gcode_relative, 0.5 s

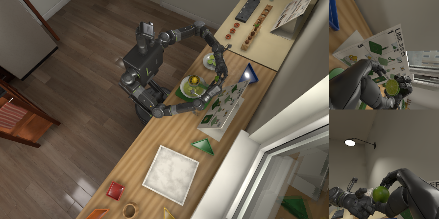R 578 135 254, -18 96 -19, 59 26 76, 37, tips 15 19 124, 24 71 125, 7 72 125, -10 43 56, -22 42 51. L 568 183 244, 18 -97 19, -79 -2 61, 63, tips 15 -8 124, 24 -86 125, 6 -86 126, -10 -40 66, -21 -39 60. Base. Camera 772 -598 1387, -29 27 -92, 80 59 -8

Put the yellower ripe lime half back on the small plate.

T1 G91 G1 X0.0 Y0.0 Z0.0 A0.0 B0.0 C0.0 S21.7
T1 M100 (thumb) -1.4 0.0 0.1
T2 G91 G1 X6.1 Y-29.2 Z5.9 A0.0 B0.0 C0.0 S63.8
